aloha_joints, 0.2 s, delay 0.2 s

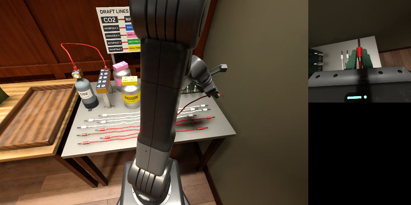R joints 25 19 112 -61 41 -69, 398 -335 254, 8 -67 -74, -100 -2 -8, 14. Torso joints 403. Base. Head -2 45. Camera -88 -4 697, 71 -3 -71, -4 -100 0
[0.441, 0.340, 1.963, -1.070, 0.709, -1.199, 0.13, 0.403, 0.000, 0.000, 0.000, -0.043, 0.786]

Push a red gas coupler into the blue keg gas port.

[0.262, 0.212, 1.781, -0.685, 1.013, -1.389, 0.00, 0.403, 0.000, 0.000, 0.000, -0.043, 0.786]
